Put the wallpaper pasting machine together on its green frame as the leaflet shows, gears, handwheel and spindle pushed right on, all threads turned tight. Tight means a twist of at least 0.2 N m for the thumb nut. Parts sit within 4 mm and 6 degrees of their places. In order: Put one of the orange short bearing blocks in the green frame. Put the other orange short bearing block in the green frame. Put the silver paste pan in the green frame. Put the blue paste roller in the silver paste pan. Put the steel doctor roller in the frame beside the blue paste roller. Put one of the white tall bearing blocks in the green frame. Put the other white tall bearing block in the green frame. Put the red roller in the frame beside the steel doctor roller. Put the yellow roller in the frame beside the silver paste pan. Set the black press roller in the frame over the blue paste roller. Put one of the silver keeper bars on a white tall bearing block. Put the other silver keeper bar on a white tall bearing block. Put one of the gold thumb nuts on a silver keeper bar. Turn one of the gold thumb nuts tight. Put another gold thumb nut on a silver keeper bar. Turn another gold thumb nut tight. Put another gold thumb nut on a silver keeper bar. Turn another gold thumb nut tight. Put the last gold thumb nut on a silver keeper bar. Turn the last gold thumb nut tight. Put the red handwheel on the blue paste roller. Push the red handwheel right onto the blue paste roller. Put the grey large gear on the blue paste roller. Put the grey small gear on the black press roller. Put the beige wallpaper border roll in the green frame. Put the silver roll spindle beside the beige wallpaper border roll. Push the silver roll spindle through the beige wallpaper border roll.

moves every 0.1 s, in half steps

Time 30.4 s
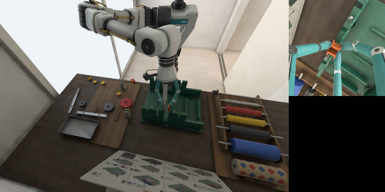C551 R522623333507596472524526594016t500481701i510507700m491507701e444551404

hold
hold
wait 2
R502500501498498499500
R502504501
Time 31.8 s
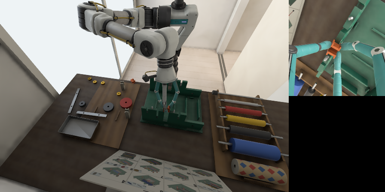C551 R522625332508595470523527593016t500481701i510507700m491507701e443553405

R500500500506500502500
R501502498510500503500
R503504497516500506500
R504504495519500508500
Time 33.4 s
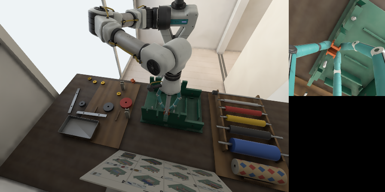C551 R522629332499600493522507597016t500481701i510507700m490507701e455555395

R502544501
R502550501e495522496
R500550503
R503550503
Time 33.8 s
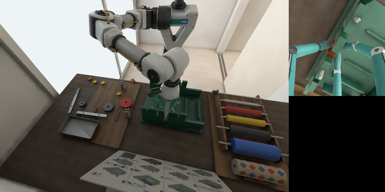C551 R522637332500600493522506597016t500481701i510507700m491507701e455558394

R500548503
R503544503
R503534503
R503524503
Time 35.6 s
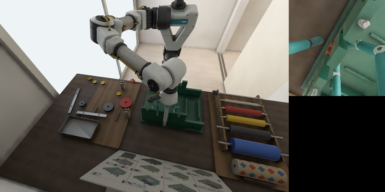C551 R522647332499600493522506597033t500462700i514507699m487507700e455562393

Ri497499500m504499500
Rm505498500
Rm506498499
Ri498499500
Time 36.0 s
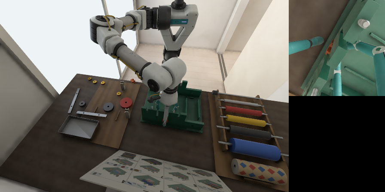C551 R522647332500600493522506597029t500463700i512507700m491507700e455562393

Ri497498500m501498499
Rm498498499
R503486503i498498499m495498499
R505468504m493498499
R505438504i500498498m492498499
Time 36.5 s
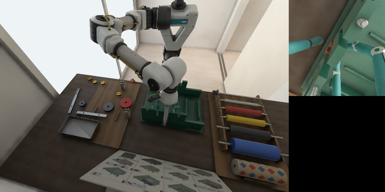C551 R522646332499600494522506597029t500463700i510506699m487506699e455561394

R505412504i502499499m495499500
R503394503i504500500m500500502
R503386503i505501501m506502502
R502394504t500501500i502501502m506501501e508454512
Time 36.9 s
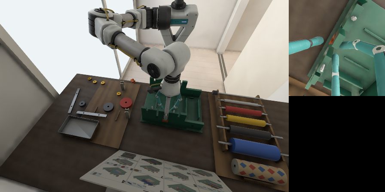C551 R522633332500600493522507597033t500463700i512505699m483506700e455555395

R503412503t500503500i499501501
R502444504m501500499
R503472503t500502499i498500499
Rt500501499
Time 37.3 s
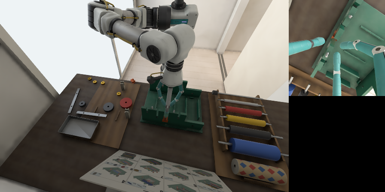C551 R522620332500600493522507597029t500466700i512507700m489507699e456550397

Ri499500500
Rt500501500
hold
R502494501
R502492501
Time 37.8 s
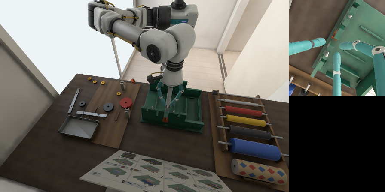C551 R522619332499600493522507597027t500467699i511507700m489507699e456549397

R502490501
R503492503
R503494503
hold
hold
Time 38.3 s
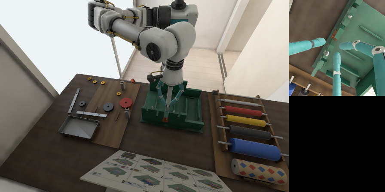C551 R522618332499600493522506597027t500467699i511507700m489507699e456549397

R503494503
R502482504e501502498
R502464504e502498501
R502446504497500500500e503486505
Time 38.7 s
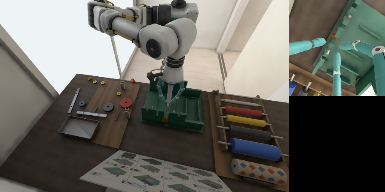C551 R522615333499600493522507597027t500467699i511507700m489507699e456549397

R502432504e509474508
R503424503e511468509
R503428503e515464507
R503434503e515462507
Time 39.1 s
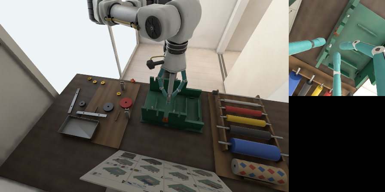C551 R522603333499600492522508597027t500467699i511507700m489507699e458543399

R502440501e514460509
R502442501e512460507
R502446501502500501500e512462505
R502452501e510468503
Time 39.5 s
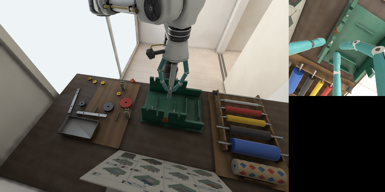C551 R522594333499600493522507597027t500467699i511507700m489507699e460536400

R503464500e509474502
Re506488500
hold
hold
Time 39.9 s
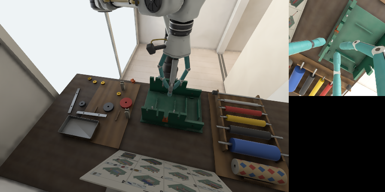C551 R522591333499600493522507597027t500467699i511507700m489507699e462533400

hold
R502496501
hold
hold
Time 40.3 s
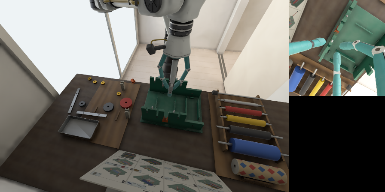C551 R522591332499600493522507597027t500467699i511507700m489507699e461533400

B497499498
B486497490
B471493480
B457490471
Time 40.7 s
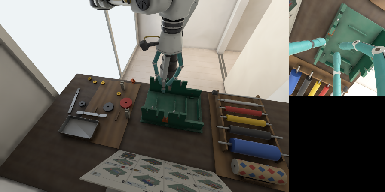C551 R515591341498600494525506597027t500467699i511507700m489507699e458533409

B450488466
B450489465
B457490470
B470494479
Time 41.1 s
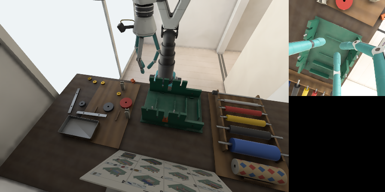C551 R499591364499600493534507594027t500467699i511507700m489507699e448533439

B486498490
hold
hold
hold
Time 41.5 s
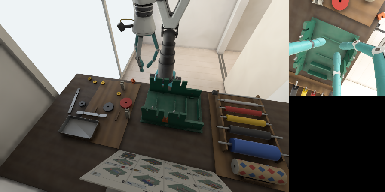C551 R498592368498600494535507593027t500467699i511507700m489507699e448533443

R499492507
hold
hold
hold
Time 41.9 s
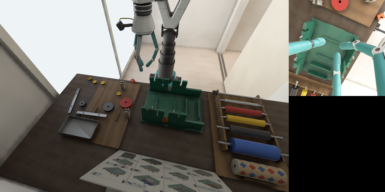C551 R497591368498600493535507593027t500467699i511507700m489507699e447533444

hold
hold
R502506510499488504500t500504500i514508500m486508500
R500516518498474512500
R497532534499454520500
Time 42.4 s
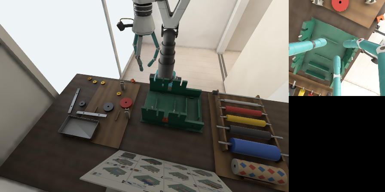C551 R497592369496600493530508595041t500470699i522513700m478513699e446533444

R494544545498440527500
R493556555497426531500
R493562562497416534500
R492564566499412538500
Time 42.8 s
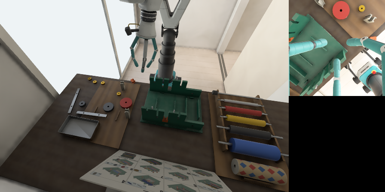C551 R495599375486598489498511599046t500471699i525515700m475515699e442534447

R492566566501412540500
R492566566505414544500
R493566565511416546500
R492566566514418551500e504498495
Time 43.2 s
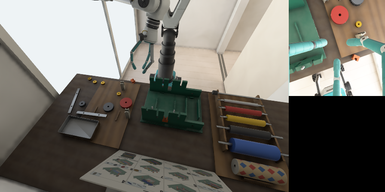C551 R492610385472593478449504586046t500471699i525515700m475515699e439535449

R493566565516420553500e513494490
R490568565517422554500e520492485
R490566565519422555500
R490568565523424556500
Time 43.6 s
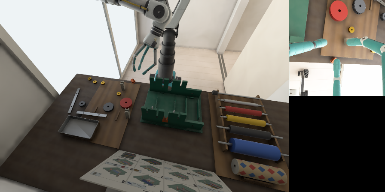C551 R489622396455583468417474549046t500471699i525515700m475515699e442533447

R490568565528428557500
R490568565532432561500
R490568565537436562500
R490568565537438565500
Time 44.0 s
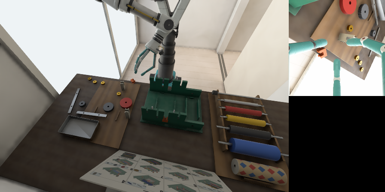C551 R486633405443572461419441509046t500471699i525515700m475515699e452535441

R490568562538440563500
R486568554533446557500
R484566541528454547500
R482562524518470531500
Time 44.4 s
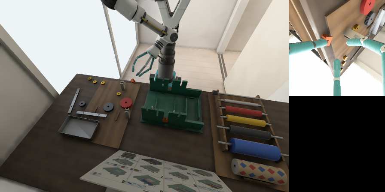C551 R483643414435560454446420473046t500471699i525515700m475515699e466541433

R482552509
R487534500
R494516498
hold
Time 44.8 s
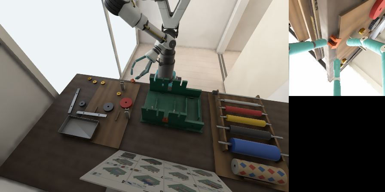C551 R481650414434557452454418466046t500471699i525515700m475515699e468546431

hold
hold
Rt500510501
Rt500521494
Rt500520494
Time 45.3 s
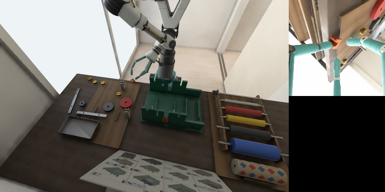C551 R481650414434557452453418466035t500487696i525515700m475515699e468546431

Rt500520493
Rt500519492
Rt500519491
Rt500517491
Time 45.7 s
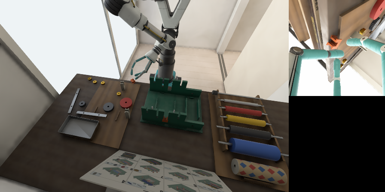C551 R481650414434557452453418466033t500509687i525515700m475515699e468546431

Rt500514493
Rt500513494
Rt500512494
Rt500512494
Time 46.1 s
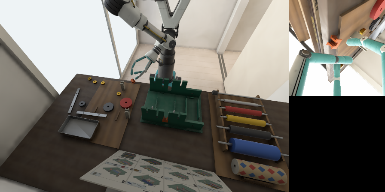C551 R481650414434557452453418467045t500528678i525515700m475515699e468546431

Rt500509495
hold
Rt500502499
R498506499
R492522494502498501500
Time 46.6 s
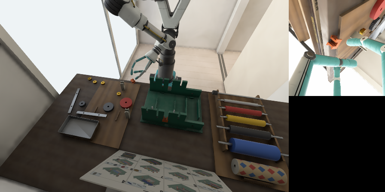C551 R481650414434557452453418467051t500537673i525515700m475515699e468546431

R486534488
R485540487
R488534490
hold
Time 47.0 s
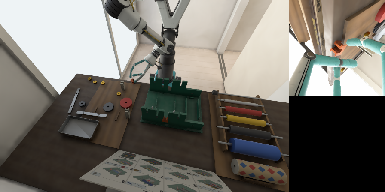C551 R478657412434557452454418466051t500537673i525515700m475515699e468549431

R498508499
hold
hold
hold
Ri490494501m510494501
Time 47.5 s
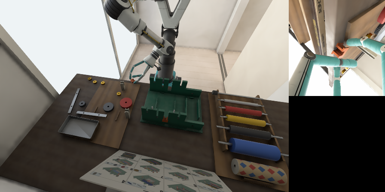C551 R478658412434558452454418466051t500537673i525515700m475515699e468550431

hold
Ri489494500m511494500
Ri488491498m509495499
R500500503500500500500i488491498m509495499
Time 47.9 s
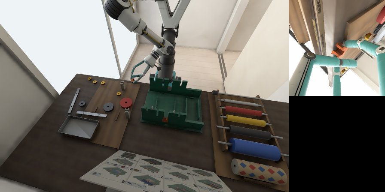C551 R478657412434557451454418466039t500537673i520513702m486508700e468550431

Rm512494498
Rm513495497
Rm513496496
hold
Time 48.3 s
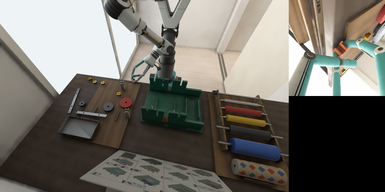C551 R478657412434557451454418466034t500537673i519512703m491504700e468550431

Ri489492497m511499495
Rm509500496
Rm508502496
Rm506504497
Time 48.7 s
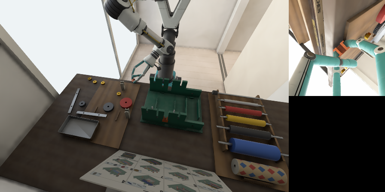C551 R478657412434557451454418466033t500537673i519512703m492504699e468550431

Rm505505498
Rm504505500
Rm504504502
Rm504502502
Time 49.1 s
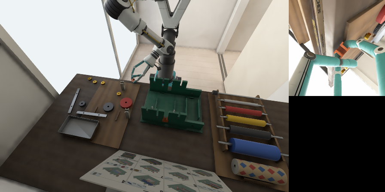C551 R478657412434557451454418466036t500537673i519512703m490509700e468550431

Rm505498501
Rm506495499
R500490503m507492497
R499470502m507493495
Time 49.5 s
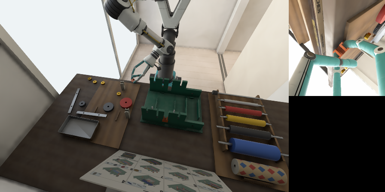C551 R478657412434557451454418466034t500537673i518509702m490505701e468550431

R497440500m505496496
R493410499m506502496
R481398495506498492500m507507497
R465400492515496479500m509511498
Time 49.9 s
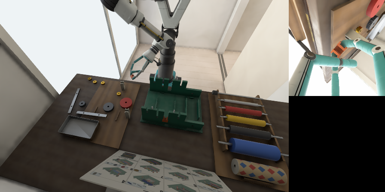C551 R477648411434558451454418465032t500537673i517507702m489501698e463539434

R455420488524492465500m510511499e329406623
R451446487529488454500m512509500e308440654
R451470487534486447500
R448482485537484440500
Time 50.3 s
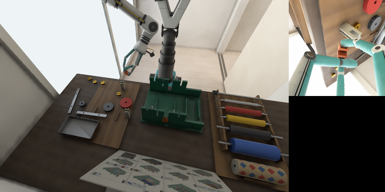C551 R469637410452578459440437451037t500537673i517504702m492518701e436526455

R443486481544482432500
R437488476546480424500e370562676
R431490471547480419500e399594642
R426494469548480418500e431604591
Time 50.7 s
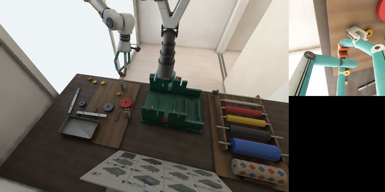C551 R463637409484596477429473435037t500537673i517504702m492518701e414532482

R422496468550480416500
R424500470550478416500
R431504471546480421500
R440514475541482430500
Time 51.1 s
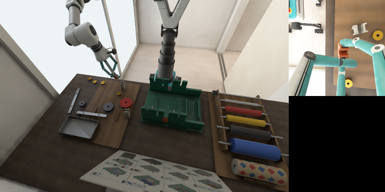C551 R452638405535593511438531428037t500537673i517504702m492518701e411547483

R456536481528488448500
R471558488516492469500
R485566496
R494560500
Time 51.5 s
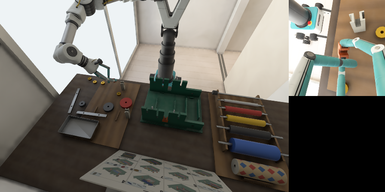C551 R447645404554580525453554430037t500537673i517504702m492518701e416559472

R500540503
hold
hold
hold
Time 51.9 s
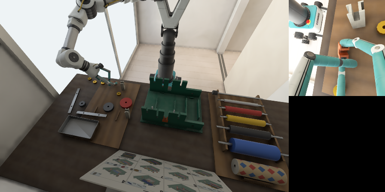C551 R447650404554580525453554430037t500537673i517504702m492518701e417562471

hold
R502498501
hold
R503500500
R504502501
R504504501
hold
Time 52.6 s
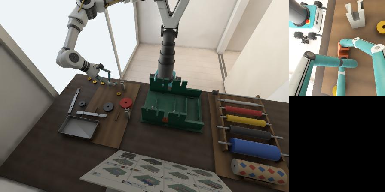C551 R447650403554580525453553430037t500537673i517504701m492518701e417562471

R502504501
R502504501
R503506503
R503496503
